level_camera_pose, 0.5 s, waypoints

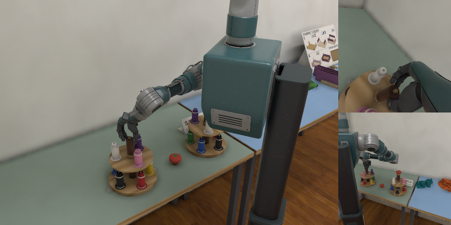R -159 684 993, 0 100 0, -78 0 62, 31, tips 11 22 124, 24 69 125, 7 67 125, -10 43 56, -22 41 51. Base. Camera 885, 0 50 87, 100 1 0
R460671498500600500422500562031t500500500i500500500m500500500r500500500l500500500 B500500500

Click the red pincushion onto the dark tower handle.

R460670498500600500422500562039t503498499i500505501m500506500r500498508l501498508
